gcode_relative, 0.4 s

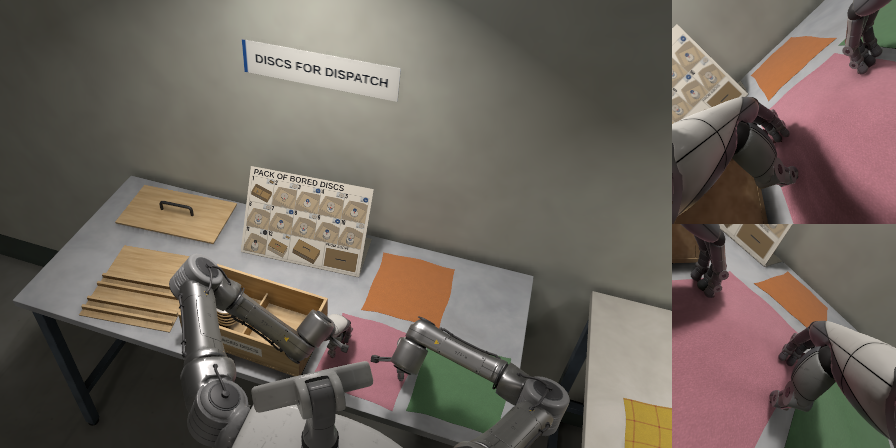R 590 -62 18, 0 -1 -100, 100 10 0, 50, tips 13 18 134, 25 84 135, 6 84 135, -11 85 131. L 600 133 16, 1 0 -100, -99 16 -1, 50, tips 13 -18 134, 25 -84 136, 7 -84 135, -11 -85 132. Base. Camera -464 -180 1539, 70 22 -68, 32 -95 2

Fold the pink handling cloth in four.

T1 G91 G1 X-0.1 Y-0.3 Z-3.3 A0.0 B0.0 C0.0 S49.8
T1 M100 (index) 0.0 -1.1 0.0
T1 M100 (middle) 0.0 -1.1 -0.1
T1 M100 (ring) 0.0 -0.9 0.0
T2 G91 G1 X0.5 Y0.5 Z-0.6 A0.0 B0.0 C0.0 S50.9
T2 M100 (index) -0.1 -0.4 0.0
T2 M100 (middle) -0.1 0.1 -0.3
T2 M100 (ring) 0.0 0.9 0.0
